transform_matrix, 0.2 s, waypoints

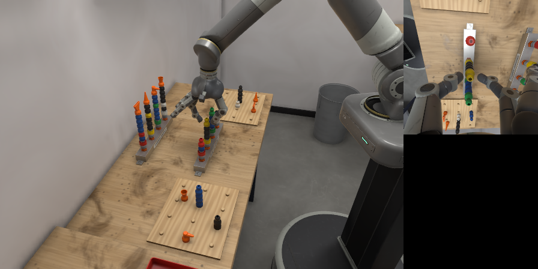R 586 -229 165, 5 -2 -100, 92 -40 5, 30, tips 0 -29 176, 30 120 161, 0 25 178, -30 122 159. Base. Camera 708 776 840, -8 -80 -60, -99 12 -2
matrix: 0.397 0.916 0.048 0.586 0.918 -0.397 -0.019 -0.229 0.001 0.051 -0.999 0.165; gripper: 0.030; thumb: 0.000 -0.029 0.176; index: 0.030 0.120 0.161; middle: 0.000 0.025 0.178; ring: -0.030 0.122 0.159
base: 0.000 0.000 0.000

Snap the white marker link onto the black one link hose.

matrix: 0.413 0.909 0.047 0.581 0.911 -0.413 -0.020 -0.238 0.001 0.051 -0.999 0.187; thumb: 0.000 -0.028 0.176; index: 0.030 0.124 0.157; middle: 0.000 0.026 0.178; ring: -0.030 0.125 0.157
